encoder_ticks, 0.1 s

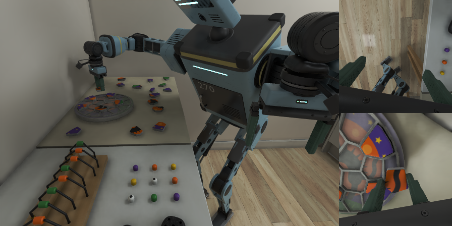R joints -7 94 40 102 93 -91 12, 426 -538 70, -1 0 -100, 4 -100 0, 41. L joints 122 73 -60 121 -73 115 -90, 392 363 201, 0 0 -100, 61 -79 0, 110. Torso joints 324. Base. Camera 773 445 439, -58 -66 -48, -76 65 1
1971,3117,2508,3203,3108,1015,2180,41,3437,2875,1369,3427,1213,3361,1020,110,324,0,0,2048

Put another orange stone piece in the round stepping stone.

1942,3175,2487,3235,3138,1083,2380,31,3437,2875,1370,3427,1214,3361,1021,110,324,0,0,2048
